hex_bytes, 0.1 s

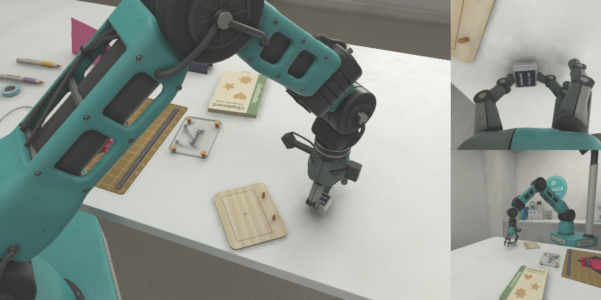R 165 593 474, 0 100 0, 58 0 82, 28, tips 0 -23 120, 19 66 121, 0 20 122, -19 66 121. Camera 623, -2 70 72, 100 3 0

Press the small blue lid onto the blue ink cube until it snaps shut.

800800800800800800E0D800800800800800800800800800800800800
